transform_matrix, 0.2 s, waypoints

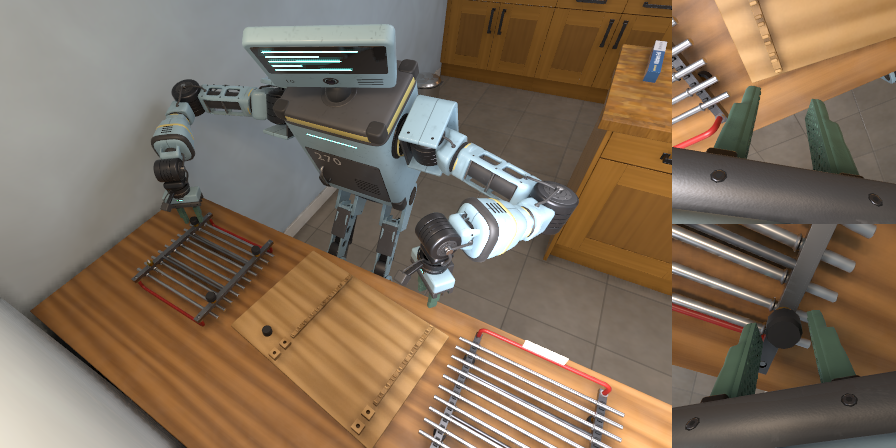R 417 -424 887, 0 0 -100, 56 -83 0, 38. L 396 398 985, -1 -1 -100, -66 -75 1, 38. Base. Camera 910 525 1754, -57 -41 -71, -52 85 -8
right matrix: 0.825 0.565 0.002 0.417 0.565 -0.825 0.000 -0.424 0.002 0.001 -1.000 0.887; gripper: 0.038
left matrix: 0.755 -0.656 -0.005 0.396 -0.656 -0.755 -0.005 0.398 -0.001 0.007 -1.000 0.985; gripper: 0.038
base: 0.000 0.000 0.000

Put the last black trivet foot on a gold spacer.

right matrix: 0.825 0.565 0.002 0.417 0.565 -0.825 -0.001 -0.424 0.001 0.002 -1.000 0.900
